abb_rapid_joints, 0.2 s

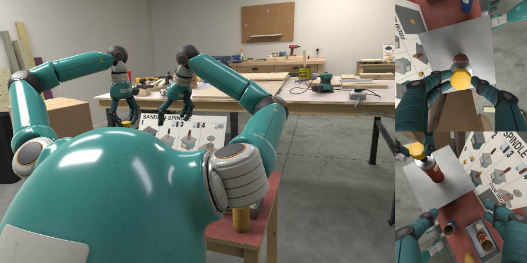R joints 124 34 -44 95 87 -98 114, 484 99 1024, 21 40 -89, 90 -44 1, 84, tips 0 -51 145, 12 50 147, -12 50 147. L joints -20 132 76 96 -60 101 -151, 461 284 1010, 1 1 -100, -96 26 0, 32, tips 0 26 145, 12 -24 146, -12 -24 146. Torso joints 324. Base. Camera -422 -381 1279, 88 38 -29, 38 -92 -6
T_ROB_R: MoveAbsJ [124.1,33.9,-43.9,95.1,86.7,-97.9,114.3], vmax, fine, tool0;
T_ROB_R: g_MoveTo 83.6;
T_ROB_R: Set_thumb [0.0,-50.9,145.5];
T_ROB_R: Set_index [11.5,49.7,146.9];
T_ROB_R: Set_middle [-11.5,49.8,146.5];
T_ROB_L: MoveAbsJ [-19.9,132.3,76.3,95.7,-60.1,100.7,-151.2], vmax, fine, tool0;
T_ROB_L: g_MoveTo 32.5;
T_ROB_L: Set_thumb [0.0,25.6,145.4];
T_ROB_L: Set_index [11.5,-24.0,146.4];
T_ROB_L: Set_middle [-11.5,-23.9,146.2];
Set_torso [323.7];
Set_base [0.0,0.0,0.0];

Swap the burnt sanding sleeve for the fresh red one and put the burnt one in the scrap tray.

T_ROB_R: g_MoveTo 84.1;
T_ROB_R: Set_thumb [0.0,-51.3,145.5];
T_ROB_R: Set_index [11.5,50.3,146.9];
T_ROB_R: Set_middle [-11.5,50.2,146.5];
T_ROB_L: MoveAbsJ [-20.2,132.3,76.7,95.6,-60.3,100.7,-161.1], vmax, fine, tool0;
T_ROB_L: g_MoveTo 18.8;
T_ROB_L: Set_thumb [0.0,24.6,144.9];
T_ROB_L: Set_index [11.5,-23.6,145.9];
T_ROB_L: Set_middle [-11.5,-23.4,145.7];
Set_base [0.0,-0.1,0.0];
